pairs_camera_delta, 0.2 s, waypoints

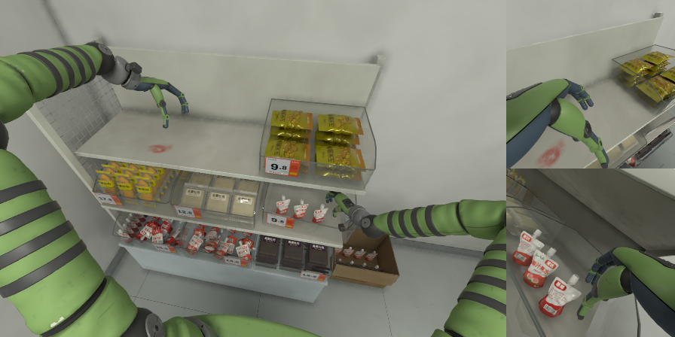R 350 174 994, -4 33 94, -26 -91 31, 49, tips 15 9 146, 23 73 144, 6 73 144. L -263 -176 760, 37 77 52, -38 63 -68, 92, tips 15 13 143, 23 -94 144, 6 -94 144. Camera 1648, 0 -70 -71

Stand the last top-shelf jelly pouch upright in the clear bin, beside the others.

R: position x=-8 y=-1 z=-34 rotation rx=+9.4 ry=-3.5 rz=-6.4 grip=+1 thumb thumb_x=+0 thumb_y=+0 thumb_z=+0 index index_x=+1 index_y=+0 index_z=+0 middle middle_x=+0 middle_y=+0 middle_z=+0 | L: position x=+0 y=+0 z=+0 rotation rx=+0.0 ry=+0.0 rz=+0.1 grip=+1 thumb thumb_x=+0 thumb_y=+0 thumb_z=+0 index index_x=+0 index_y=+1 index_z=+0 middle middle_x=+0 middle_y=+0 middle_z=+0
